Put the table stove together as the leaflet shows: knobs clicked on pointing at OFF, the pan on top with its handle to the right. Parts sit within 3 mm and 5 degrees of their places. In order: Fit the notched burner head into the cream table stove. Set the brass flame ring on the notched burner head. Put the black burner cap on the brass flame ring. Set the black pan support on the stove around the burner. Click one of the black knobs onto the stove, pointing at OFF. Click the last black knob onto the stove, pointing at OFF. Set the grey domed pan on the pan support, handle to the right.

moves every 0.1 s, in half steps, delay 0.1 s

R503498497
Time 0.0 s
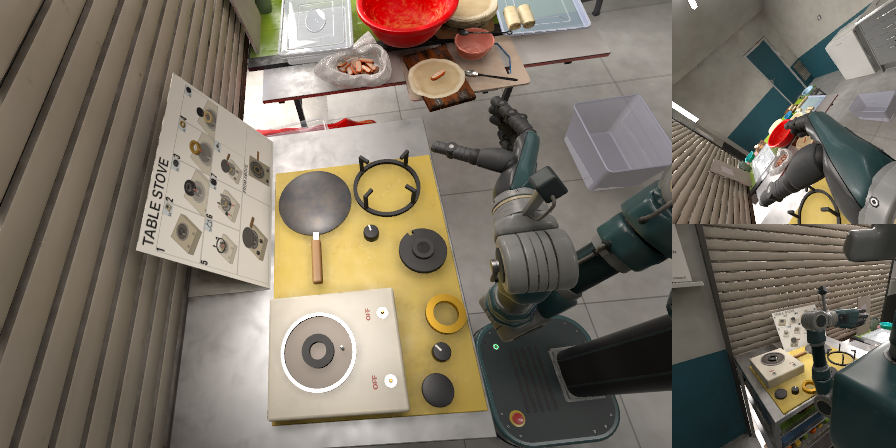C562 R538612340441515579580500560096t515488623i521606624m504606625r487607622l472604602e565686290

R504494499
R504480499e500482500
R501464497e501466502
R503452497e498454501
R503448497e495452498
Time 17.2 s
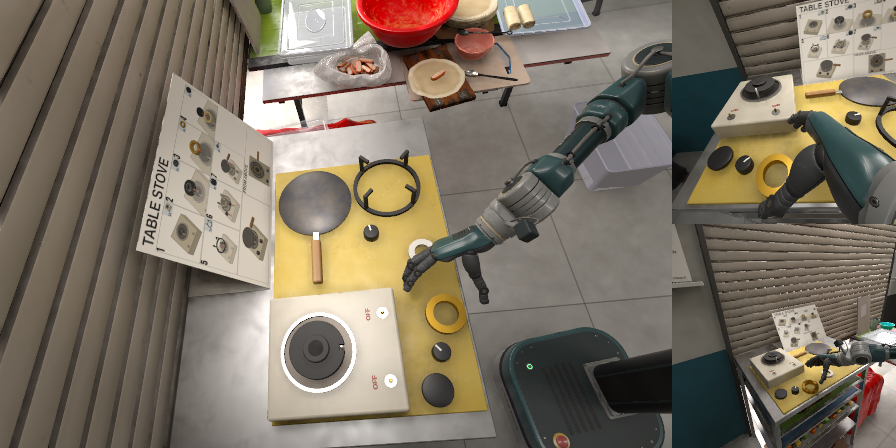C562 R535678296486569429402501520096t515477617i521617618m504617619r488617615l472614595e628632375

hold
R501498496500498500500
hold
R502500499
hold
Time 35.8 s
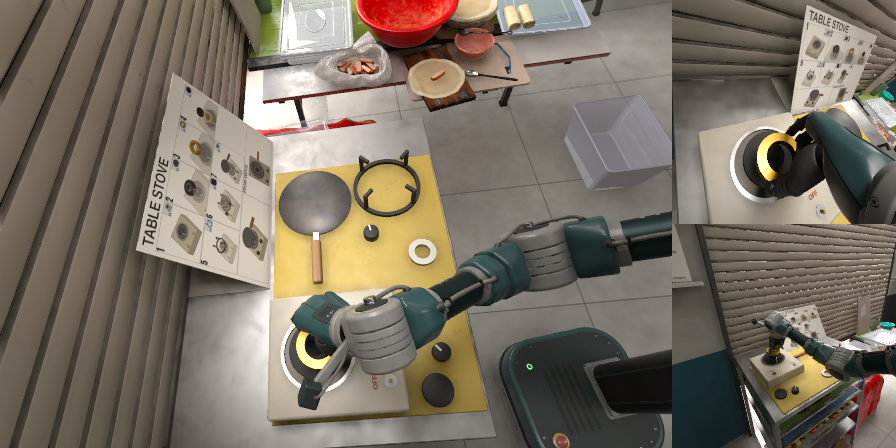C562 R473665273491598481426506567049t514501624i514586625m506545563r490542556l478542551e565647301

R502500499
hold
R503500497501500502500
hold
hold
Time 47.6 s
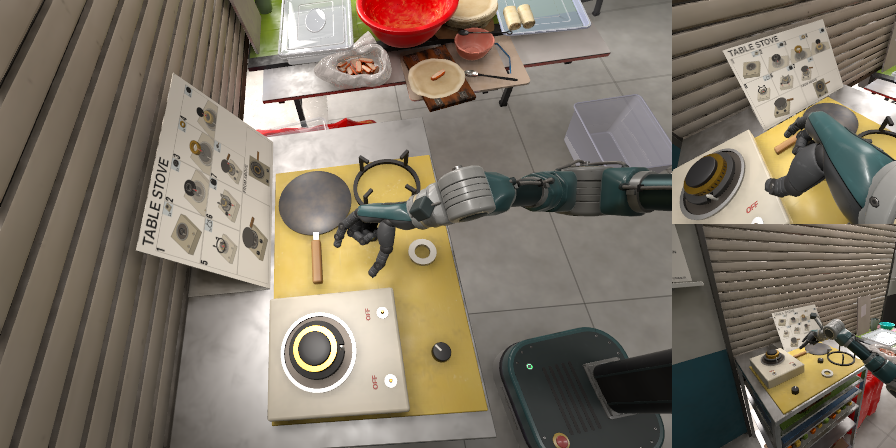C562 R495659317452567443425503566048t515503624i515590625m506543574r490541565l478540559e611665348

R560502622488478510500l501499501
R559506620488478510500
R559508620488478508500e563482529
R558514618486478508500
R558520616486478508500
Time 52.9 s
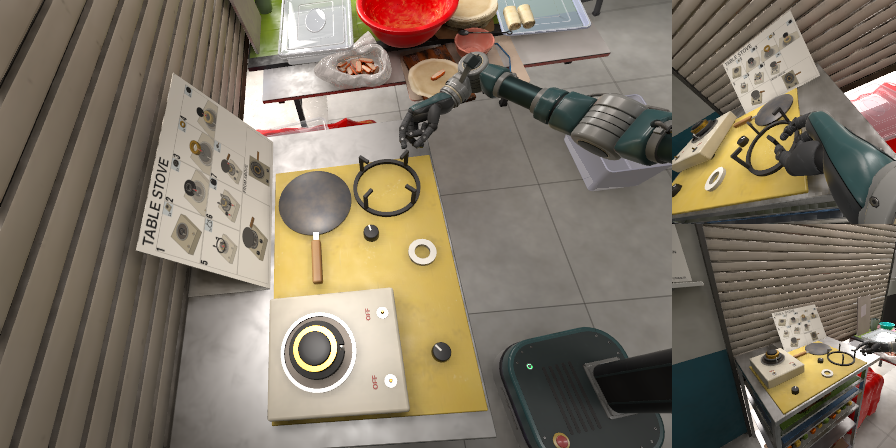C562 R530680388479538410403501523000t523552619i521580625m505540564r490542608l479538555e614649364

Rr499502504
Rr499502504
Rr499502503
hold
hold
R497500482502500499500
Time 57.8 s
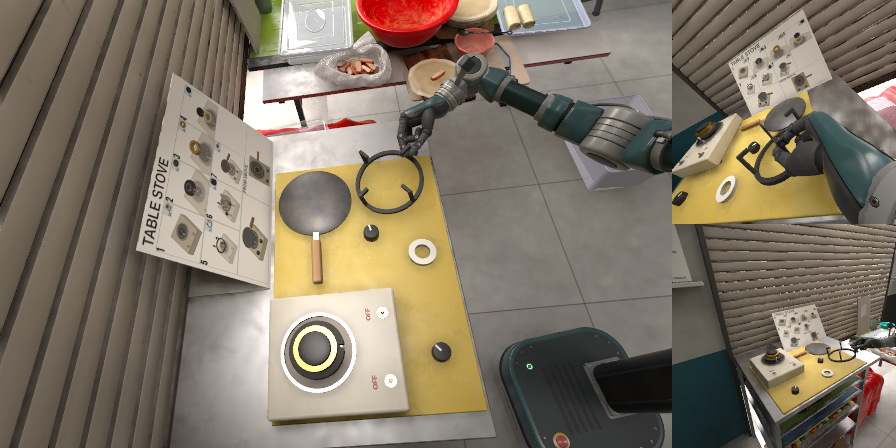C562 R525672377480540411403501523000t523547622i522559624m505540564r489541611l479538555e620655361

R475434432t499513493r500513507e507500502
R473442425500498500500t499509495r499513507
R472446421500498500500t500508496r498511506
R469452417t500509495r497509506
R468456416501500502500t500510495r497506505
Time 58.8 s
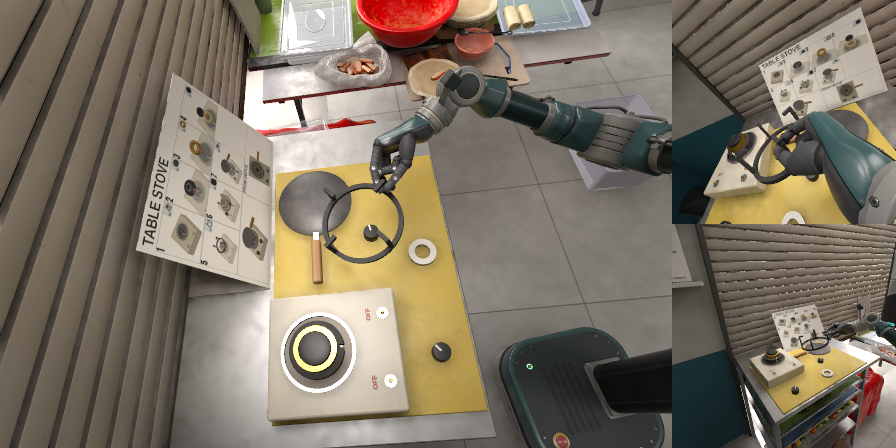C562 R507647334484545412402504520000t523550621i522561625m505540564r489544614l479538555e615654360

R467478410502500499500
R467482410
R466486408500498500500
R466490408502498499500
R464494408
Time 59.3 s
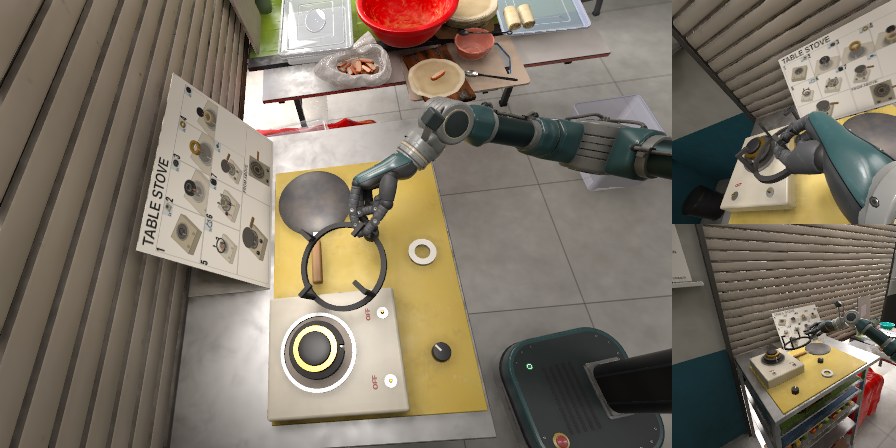C562 R499644313486546413402506519000t523551621i522562625m505540564r489544614l479538555e606653356

R466502408501500502500
R467510410500500500500
R470522415502500499500
R473530423
R479538435501498502500
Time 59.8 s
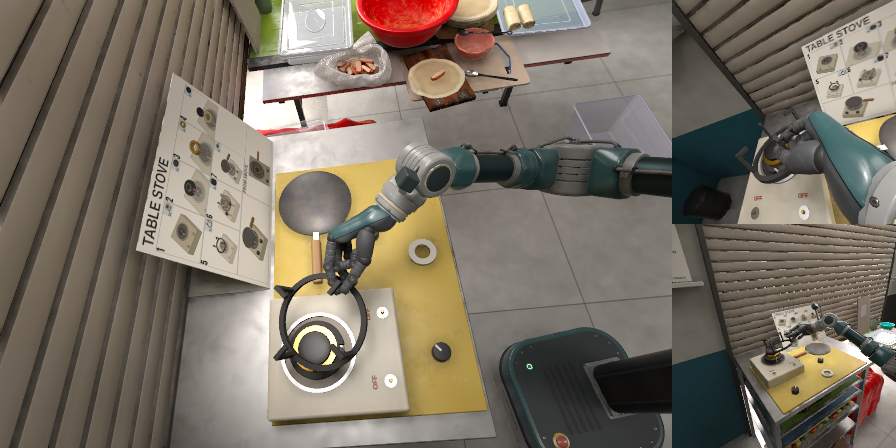C562 R489646289487549414402507518000t523551621i522562625m505540564r489544614l479538555e593655345

R483538451500498500500
R492524473
hold
R504496499
hold
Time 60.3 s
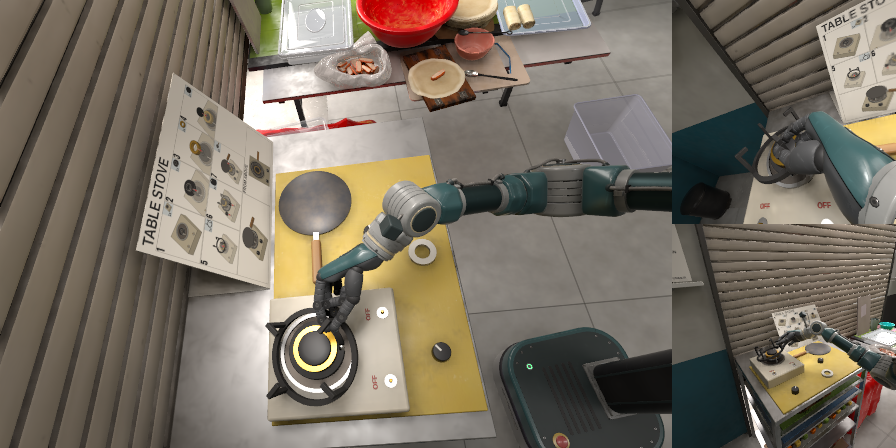C562 R484654279489549414402508517000t523551621i522562625m505540564r489544614l479538555e589658338

hold
R504496499499500502500
R502500501498498507500
R501506504495494510500
R500512506493492512500
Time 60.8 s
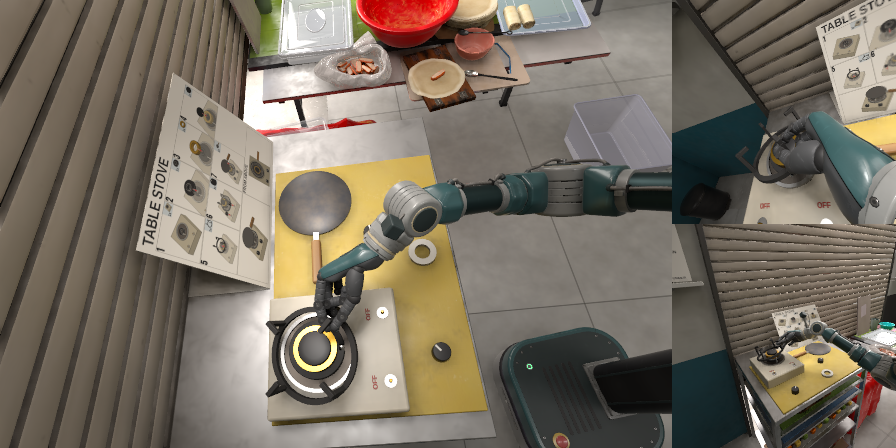C562 R485655279488549413402506516000t523551621i522562625m505540564r489543614l479538555e590659338

R500514506491492513500
R501514504493494511500
R501514502494496508500
R502514499
R504514501499500504500
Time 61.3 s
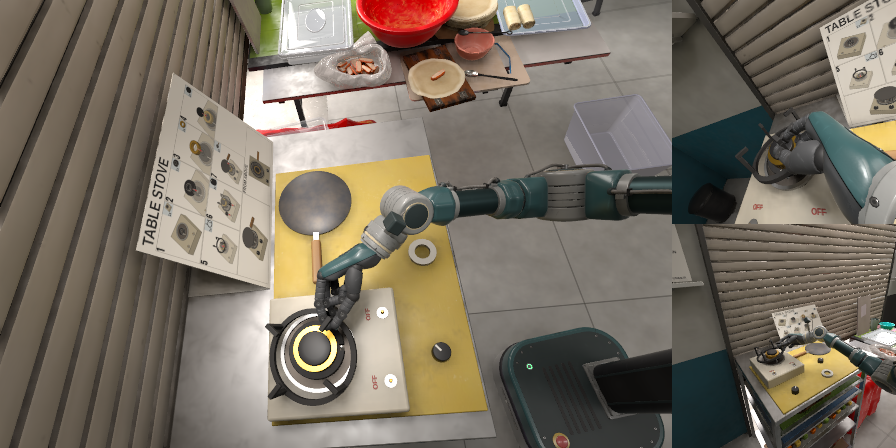C562 R484659281490543410401499511000t523551621i522562625m505540564r489543614l479538555e592662336

R507510502
R507504504
R510500505
R511498507
R511498507
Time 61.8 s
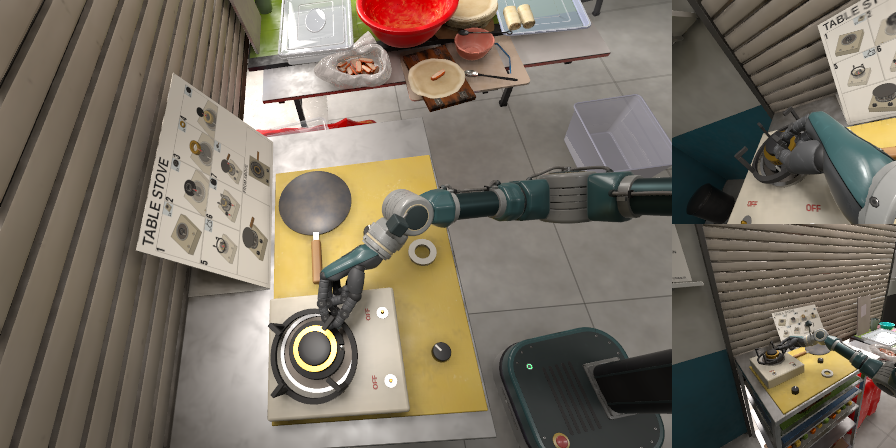C562 R485662282489543410401497511000t523551621i522562625m505540564r489544615l479538555e593663337

hold
hold
hold
R505504503495500504500
R510512505491500505500
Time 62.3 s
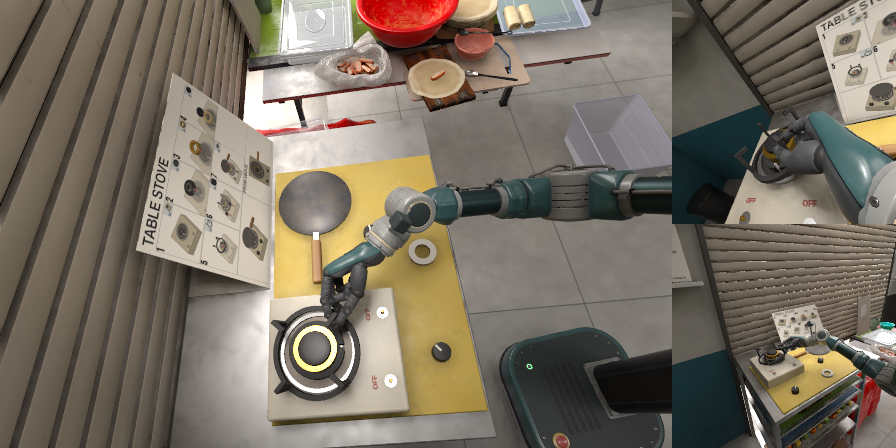C562 R486662283489543410401497511000t523551621i522562625m505540564r489544615l479538555e595663337

R511516507490502507500
R511518507490502509500
R509518503488500510500t500502497r500503500
R507520502490500509500t500502496r500504499
R504518501490500509500t500502496r501505499
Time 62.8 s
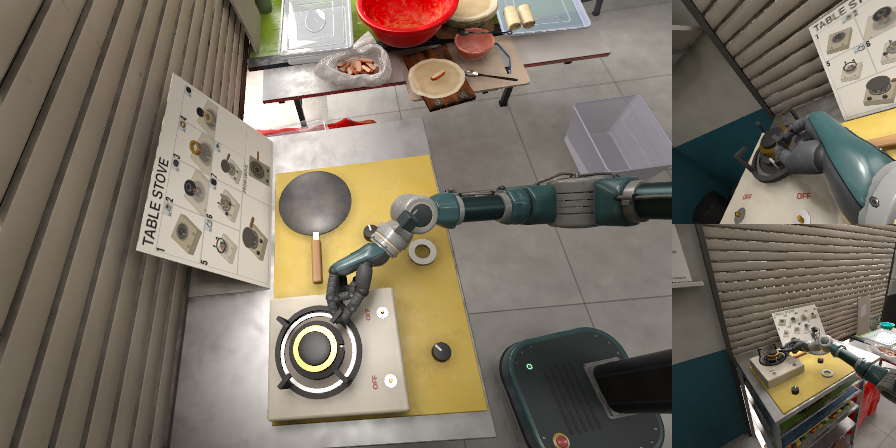C562 R487666285486535407401493512000t523550621i522561625m505540564r489544615l479538555e599667335

R506518500493500506500t500504497r501507502
R506510498495500504500t500505499r500507504
R504502499499500502500r499504504
Rr499501503
Rr499499502
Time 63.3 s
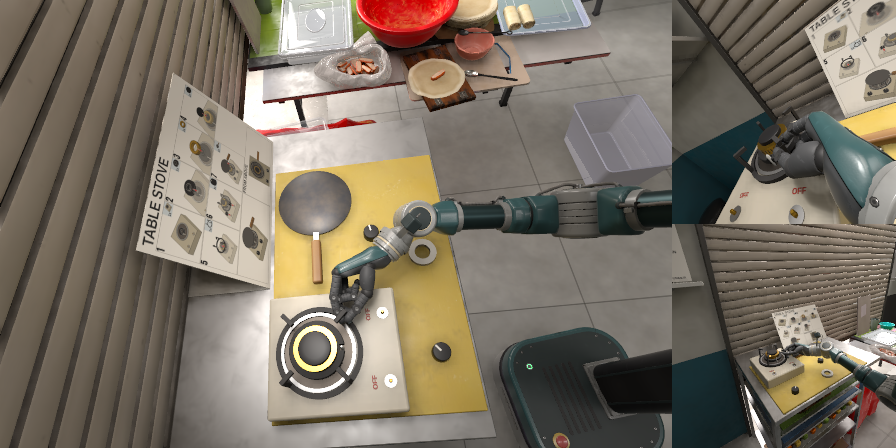C562 R488669285484529406401489513000t523547621i522559624m505540564r489546612l479538555e600670331

Rt500503499i499493498r500499500
R501498498t500501499i500498499r500501500
Rt500499500i500501500
Rt500499500i500502500r500502500
R499496498t500498500
Rt500497500i501502500
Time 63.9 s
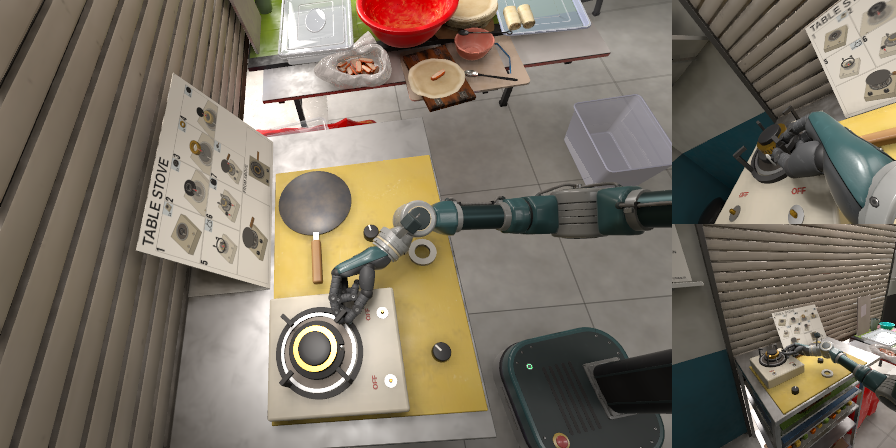C562 R487670285485529406401489513000t523546621i522560624m505540564r489545612l479538555e600670331

Rt497488502i499509501m500501503r501493485l500500502
Rt495478503i498518501m501501505r501492471l500501503
R502498499t494474503i494527500m501501506r501495464l500501504
Rt495474502i495523500m501501505r500500474
R502498501t496480501i495514500m500502505r500502485
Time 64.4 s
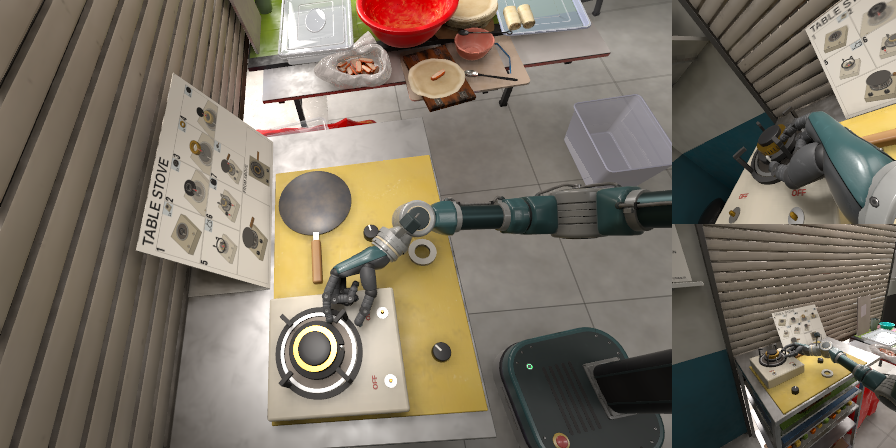C562 R487669285484529406401489513030t518518625i518587625m506541570r490538575l479539558e600670331

R504494507t498488500i498504500r500500494l500500501
R505490517t499494499i499498500
R508484527i499496500m500501501r500500498
R514478531502502499500r500501499
R528472525505512496500
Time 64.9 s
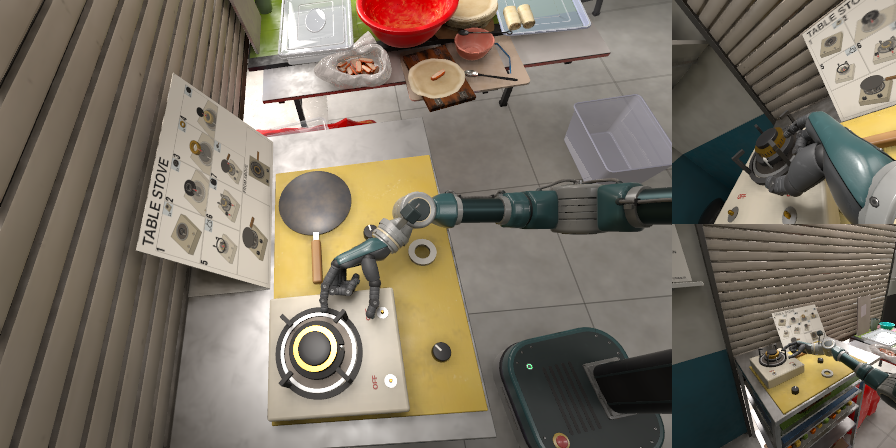C562 R488667290484529406401489513044t516506624i515588625m506543574r490538568l479539559e600670333

R547470511511520495500r500501499
R566480491513526494500
R575494473514528492500
R582508461514530490500r500501499e577540479
R587524457516536489500e587570420
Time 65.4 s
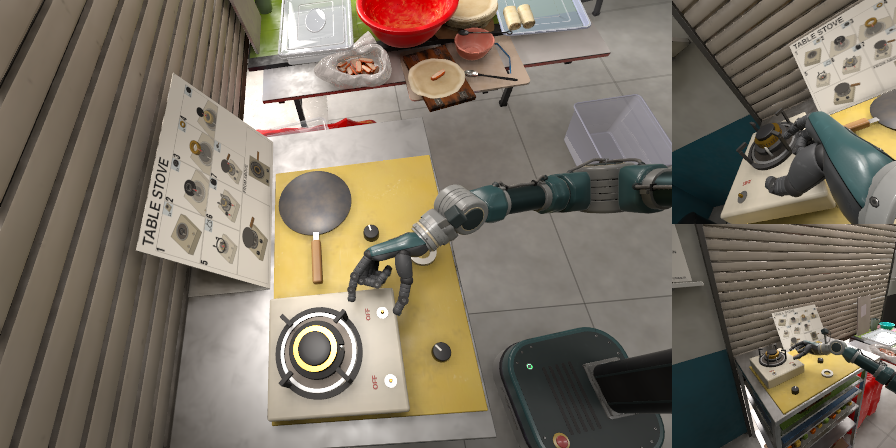C562 R504664288466542416406493534044t516506624i515588625m506544574r490539567l479539559e619672342

R595542455516540485500
R599556456516544483500
R601566455517544480500e606544379
R594566457515542479500e590520419
R581560463511536482500e568504456
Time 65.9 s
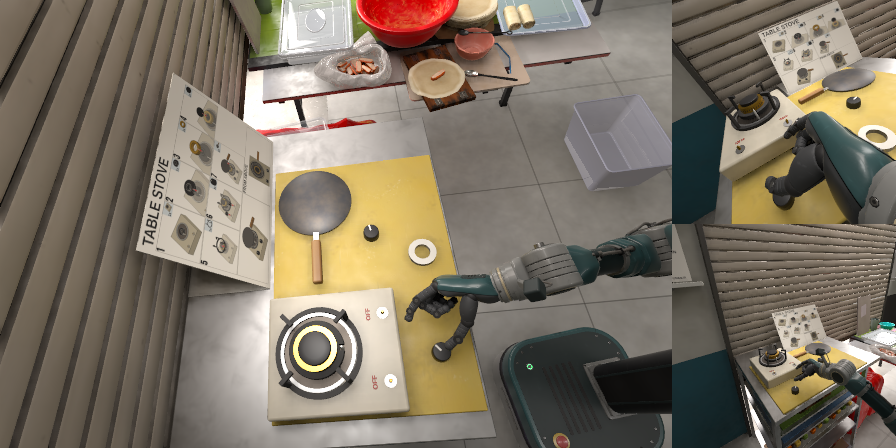C562 R529678278446559440425499567044t516506624i515588625m506544574r490540567l479539559e645686313

R551542474507522488500e538500480
Re512500492
R503506495501502498500
hold
hold
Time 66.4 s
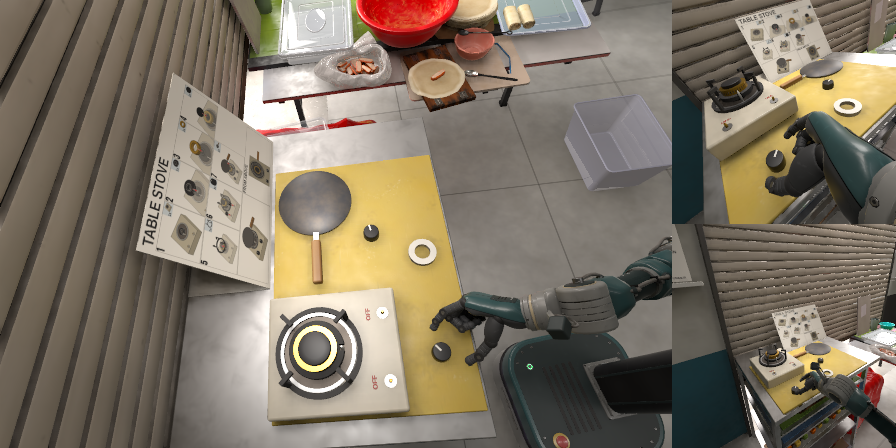C562 R535684276443564448433500574044t516506624i515588625m506544574r490540567l479539559e651686309

hold
hold
R500500500
hold
R500500500
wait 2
R497512490t499503500i500499500e491498519
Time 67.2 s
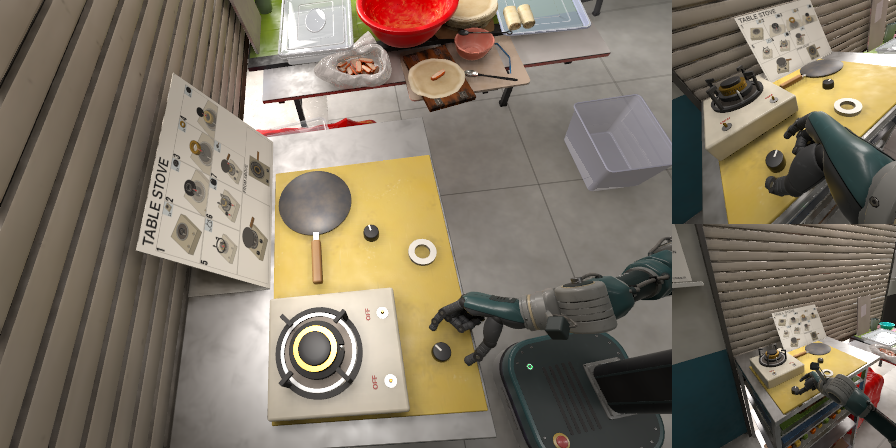C562 R534684276443564448433500574044t516506624i515588625m506544574r490540567l479539559e650686309

R491524484t499506500i500495500e482496530
R487528483e478496530
R487526485t500505500i500495500e478496525
R493516490t500500501i500499500e486498517
Rt501508500i501492500m500500499r500500499l500500499
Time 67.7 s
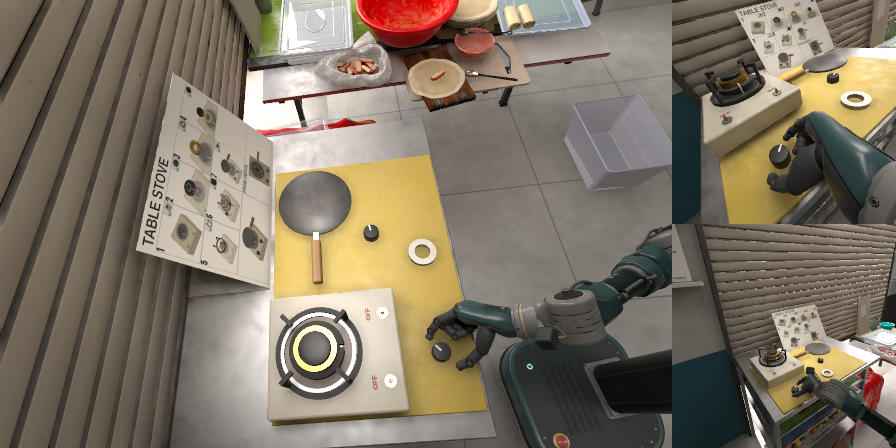C562 R532689273443564448433500574036t515512624i515583625m506544574r490540567l479539559e646685315

Rt500501500i500498500m500500501l500501500
Rt501505499i501494499m500499500
Rt500498500i500502500m500500501l500500501
hold
Rt500504500i500496500
Rt500505500i500495500
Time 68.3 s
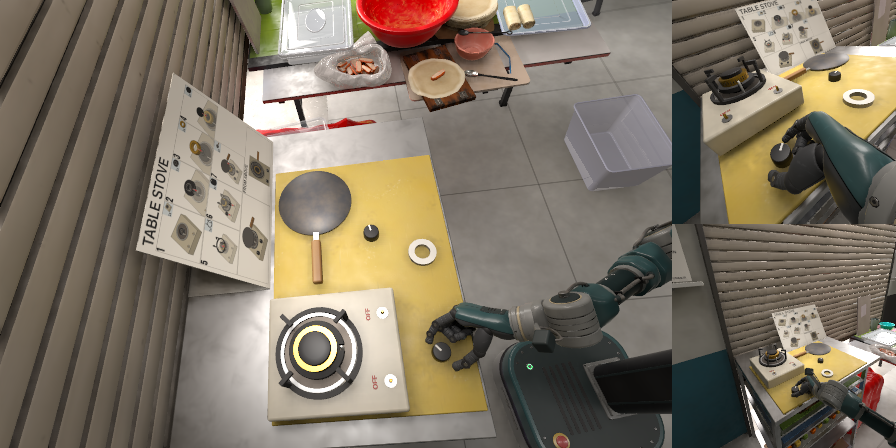C562 R531690272443564448433501574032t515515624i515579625m506544574r490540566l478539560e645685316

Ri500495500
Rt500504500i500496500
Rt500504500i500495500
hold
Rt500504500i500495500
Rt499500500i500499500
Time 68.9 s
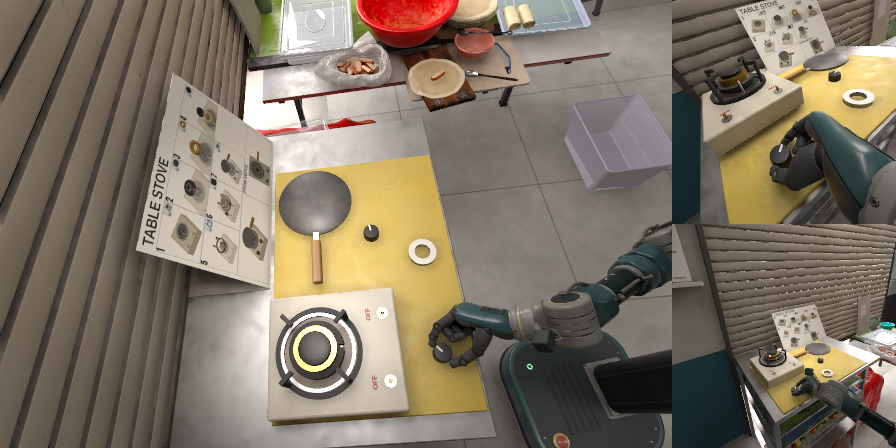C562 R531690272443564448433501574019t516522624i515570626m506544575r490540566l478539560e645685316

Rt500512497i501487497m500500498r500500499l500500499
Rt502524493i503476492m500500497r500500497l501500497
Rt503532489i504469488m500500497
Rm500500497r500500497l501501497
Rt503533488i506468487m500500497r500500497l501501497
Ri506467487m500500497
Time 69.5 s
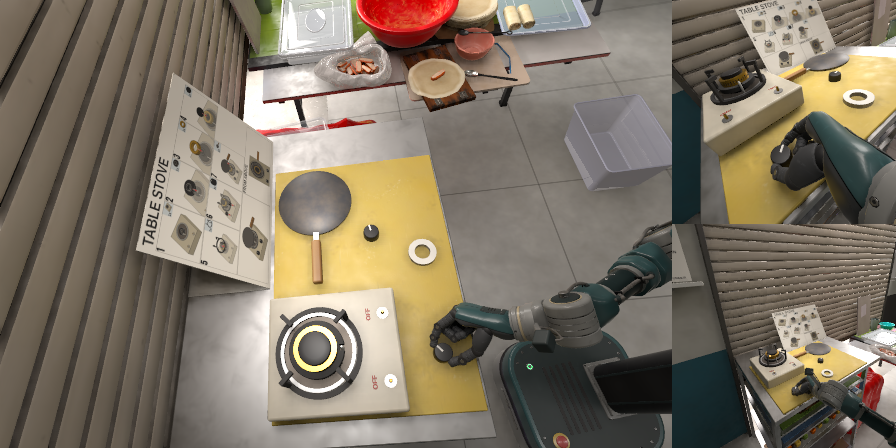C562 R531690272443564448433500574016t515525624i515568625m506544571r490540563l479539557e645685316

Rt503534487i506467486m500500497r500500497l500500498
Ri506466486m500500497r500500497l500500498
Rt504535486m500500497l500500498
R499490498500498500500i506466485m500500497r500501498l500501498
R497470497500492500500
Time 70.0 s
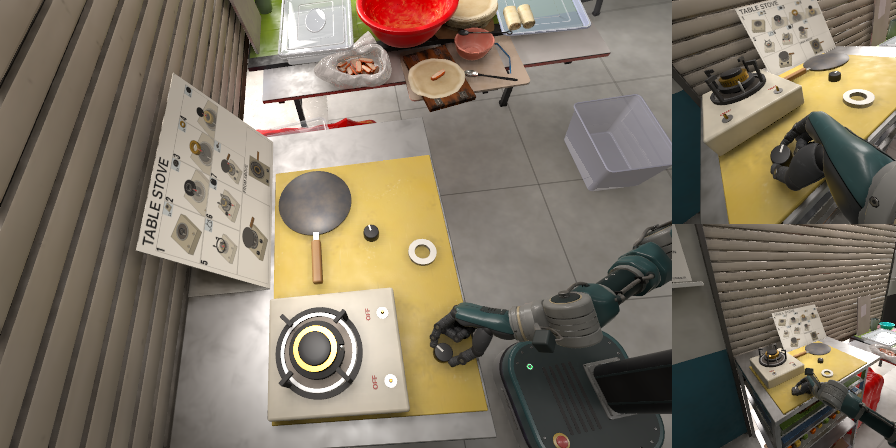C562 R531690272443564448433500574016t515525624i515568625m507544566r491540558l479540553e645685316

R486450494498482501500m500501498l500501499
R472438490498468501500m500501498r499501499l500501499e426480568
R454434480500454500500e399464589
R440436474500444500500e378444595
R429442467501438502500t503534486r500502499
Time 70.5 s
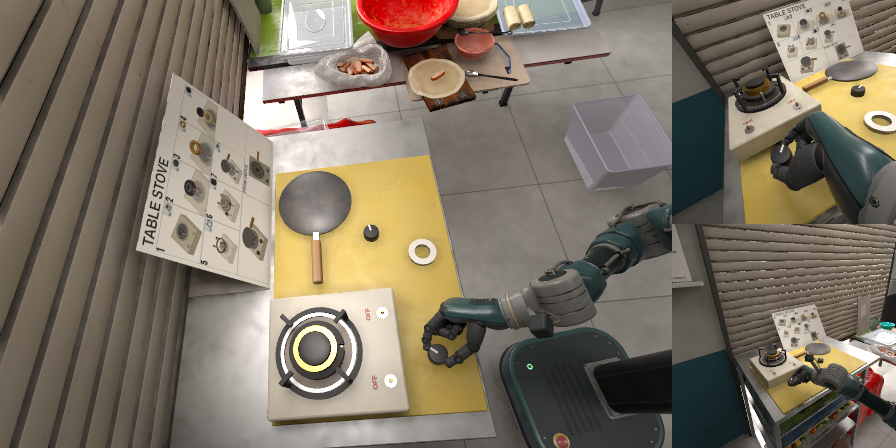C562 R524676269459563434415501553016t516525624i515568625m507545563r490541557l478542551e624678333

R425452464501436502500
R425470464500438500500
R429492467500444500500
R449504476499458502500
R476502489499480502500
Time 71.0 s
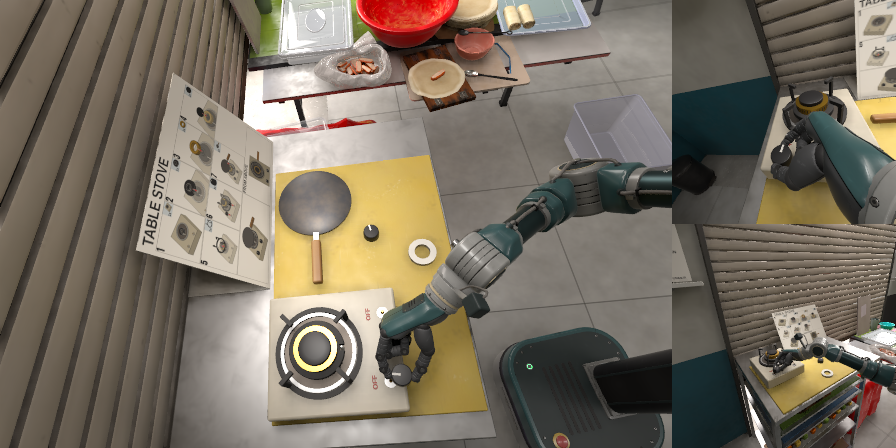C562 R507670260499564423400500502016t515525624i515568625m507545563r490543556l478542551e596661342

hold
hold
hold
R501502498500496500500
R499504498499492498500
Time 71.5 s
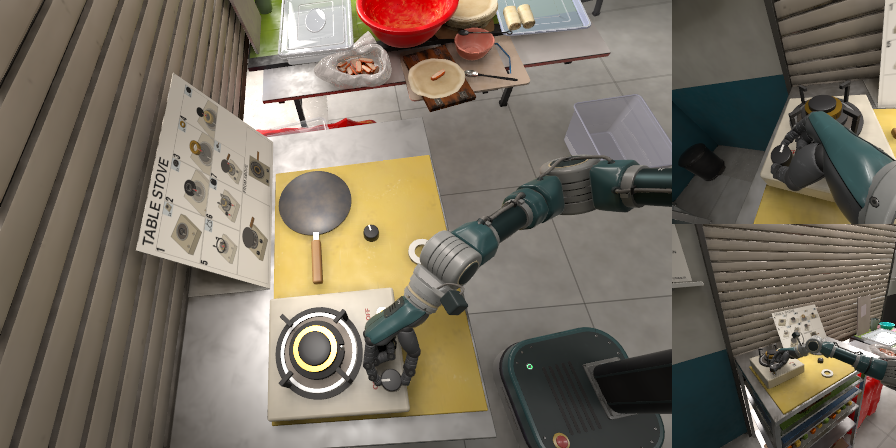C562 R505670259502563423400500497016t515525624i515568625m507545563r490543556l478542551e595661342

R500504500501492498500
R502506499502492499500
R504508499502494499500
R502512499500496500500
R502516499500498500500
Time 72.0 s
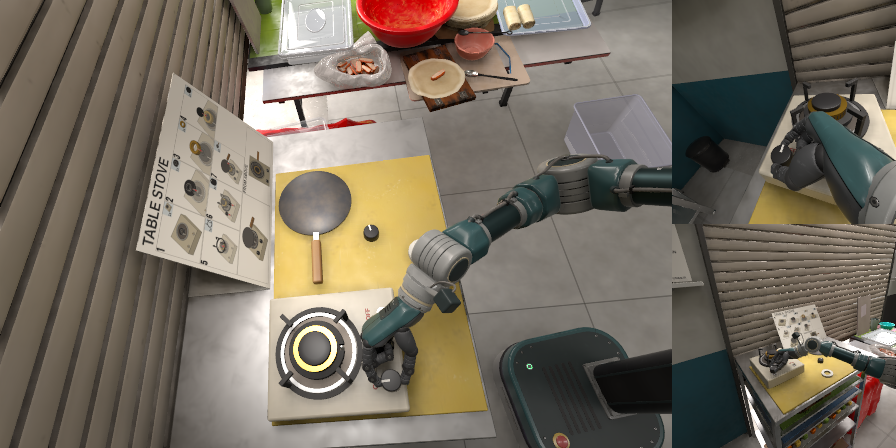C562 R505672259508564423400501490016t515525624i515568625m507545563r490543556l478542551e594660341

R504522499
R503524497
R503524497
R503532497t501535487
R503540497
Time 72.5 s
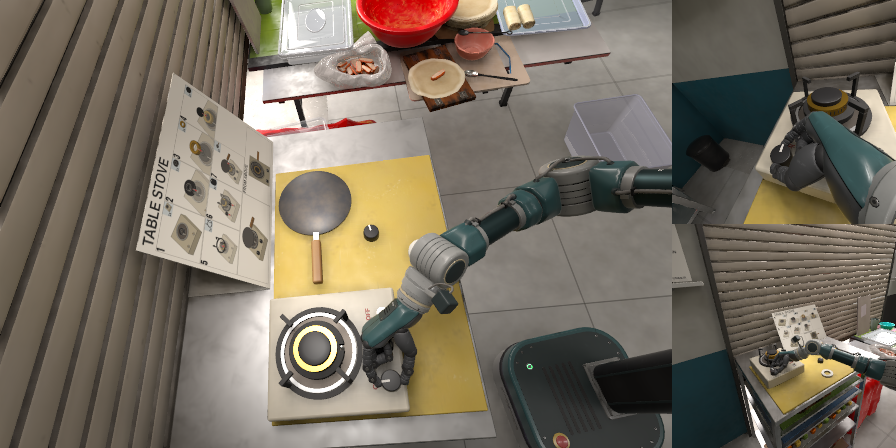C562 R505675259508563423401500490016t517525624i515568625m507545563r490543556l478542551e595661341

R503536497t500535487
hold
hold
R504520499
R504508499
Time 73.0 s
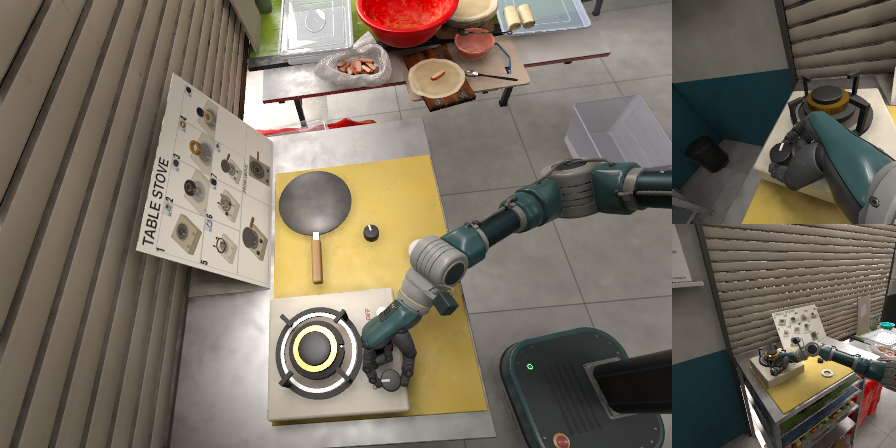C562 R505677259507563423401499490016t519525624i515567624m507545563r490543556l479542551e595661340

R504498499
R504490499
hold
R504492499
Rt502536486i506467486
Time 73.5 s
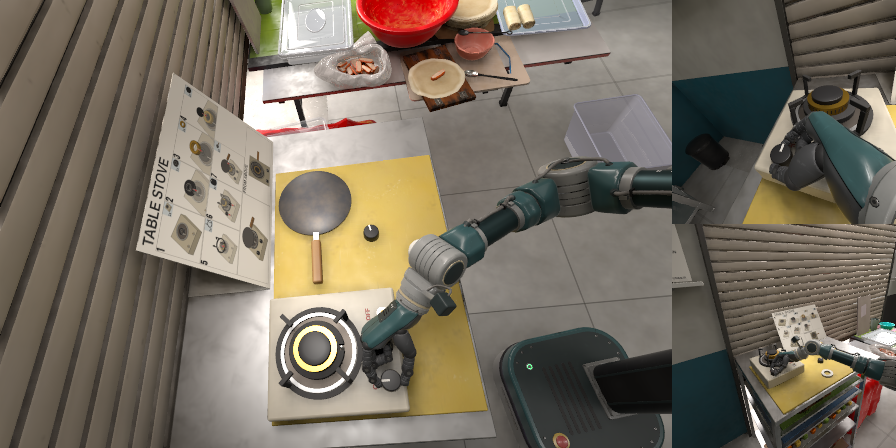C562 R505676259509564424401501489016t517524624i515567624m507545563r490543556l478542551e595661341

hold
Rt502527491i505474491
R502496499t500509498i501491498
R502498499t500499500i499500500
R503500497t499499500i498501500
R504502499t500499500i500501500
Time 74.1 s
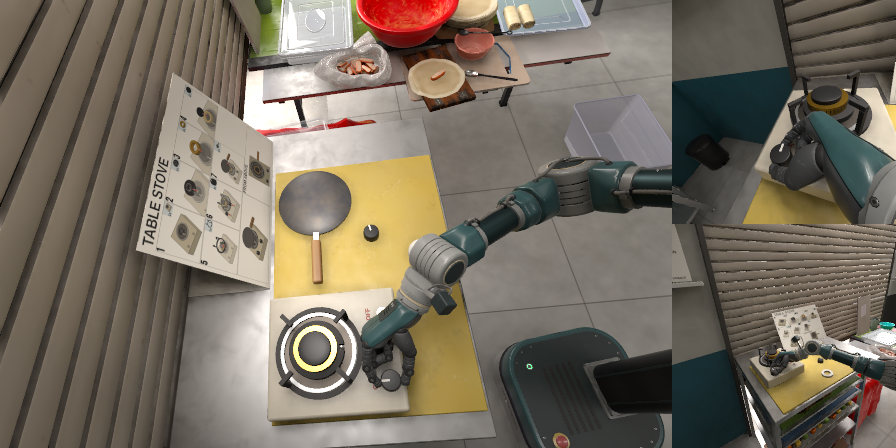C562 R505676259509564423401501490019t518523624i514569625m507545563r490543556l478542551e595661341

R504504499t500498500i500501500
R502504499t499493500i500505500m500500502r500499501l500499501
Rt498488500i500513500m500499506r500499502
Rt498486500i500518500m500498507r500498506l500498505
Rt499489500i501513500m500499507r500499504l500499504
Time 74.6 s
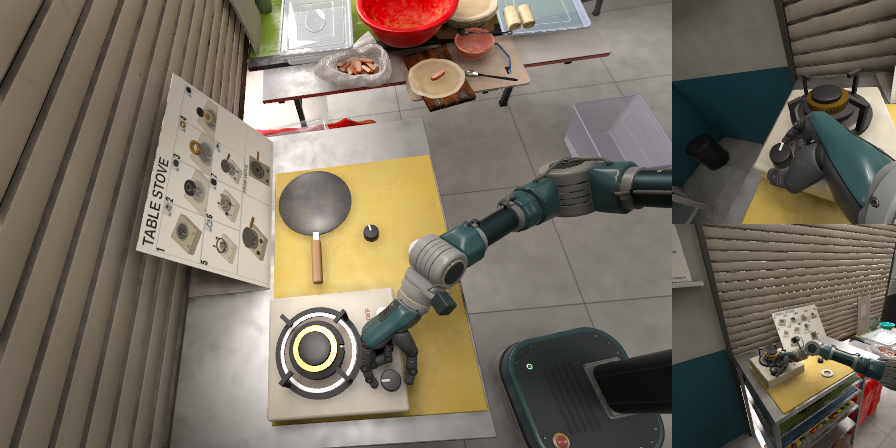C562 R505676259509564423401501490032t516514624i514579625m507544566r490542557l478541552e595661341

R502494499t499494500i500505500m500500506r500497504
R503484503r500498503l501499505
R503470510500504500500r500499503
R504456526500514500500r500500502l501499503
R505450544500524500500i501500500l500500501
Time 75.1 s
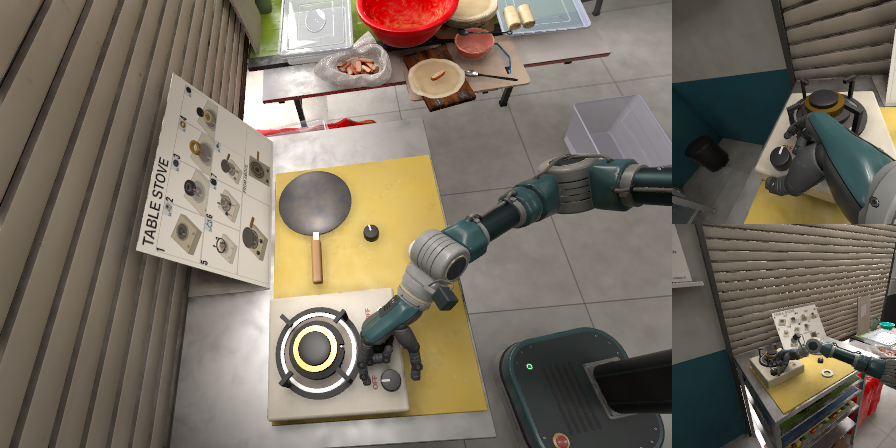C562 R505671262505564423400501494045t515506624i514587625m507543574r490539564l479539559e595659343

R507456573500536500500r500501501
R508470598500548500500r500501501
R509492614500554500500r500501501
R509514620500556500500
R508532623500558500500r500500501
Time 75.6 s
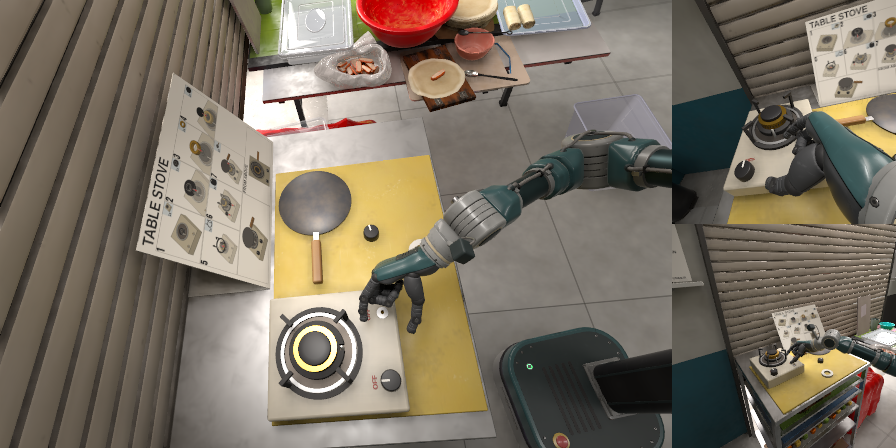C562 R505666288473564428407501536045t515506624i515587625m507544574r490540565l479539560e610658354

R508542623500558500500
R507548621500558500500
R506550617502558499500
R507554613502558499500
R506552609502556499500
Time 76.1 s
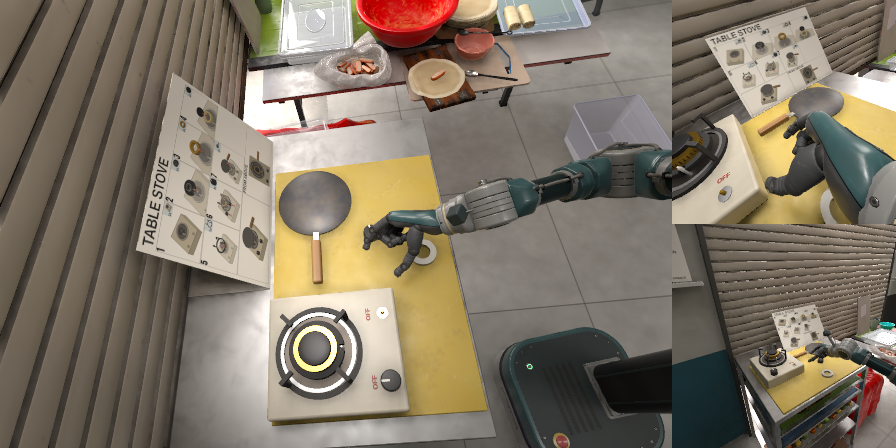C562 R505677321441564451437501577045t515506624i515588625m507544574r490540566l479539560e626669348

R507546598502550499500
R506536582502542499500e508526464
R504524549499526498500
hold
hold
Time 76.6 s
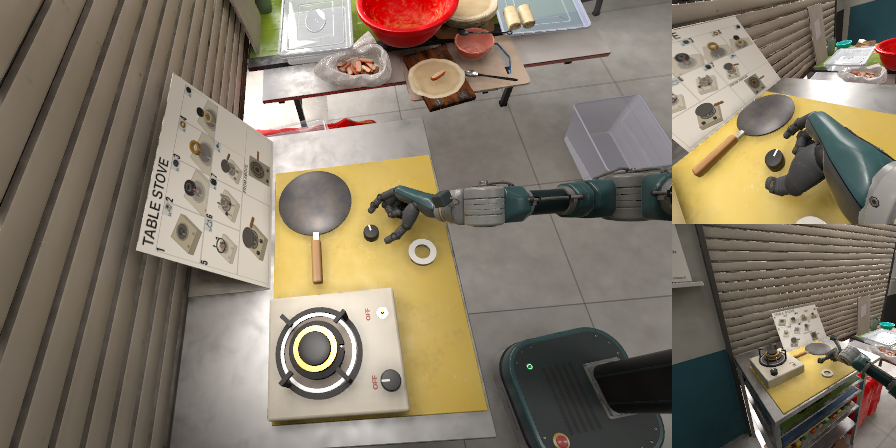C562 R505685339429564470462501593045t515506624i515588625m507544574r490540566l479539560e629675341

hold
R491510492502500501500t500502500i500497500
R481520487t500504500i500495500
R479526485t500504500
R484524488t500504500i500495500
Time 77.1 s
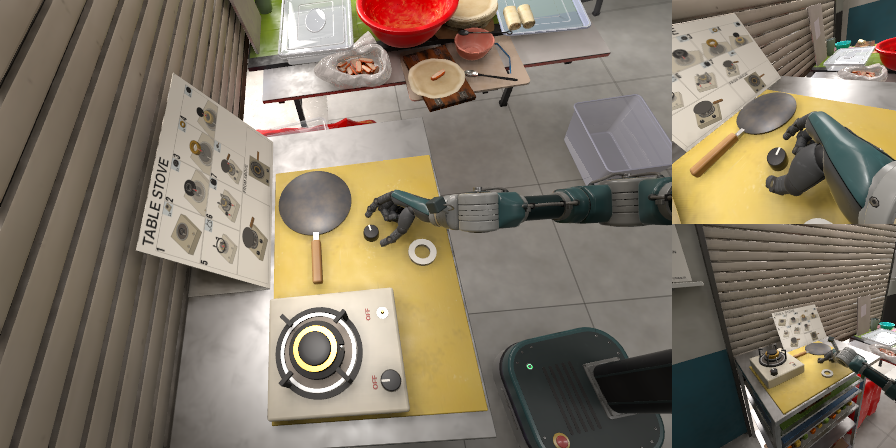C562 R502687338429564471462500593041t515508624i515584625m507544574r490540566l479539560e627676339

R494514493t500504500
R499504496t500504500
Rt500499500
Rt500505500i500493500r500500499l500500499
Rt500502500i500497500r499500500l501500500
Rt500504500i500495500
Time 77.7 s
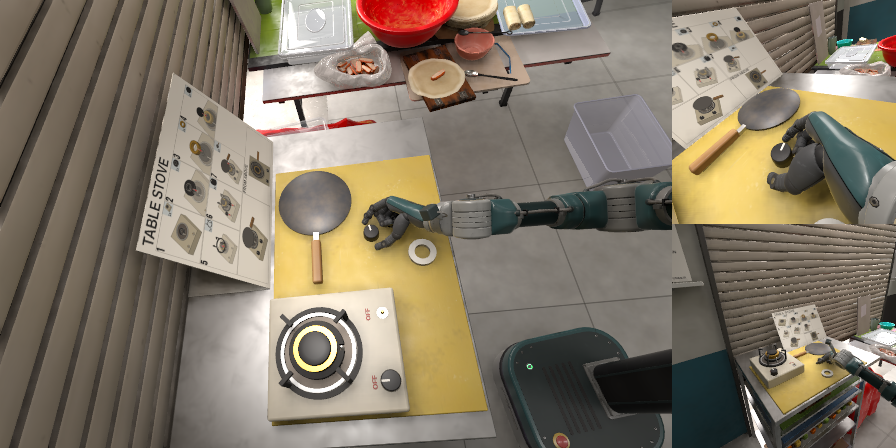C562 R501690337429564471462500593034t515512624i515579626m507544574r490540566l479539560e625677336

Rt500504500i500495500
Rt500504500
Rt500504500i500495500
Rt500504500i500495500
Rt500505500i500495500
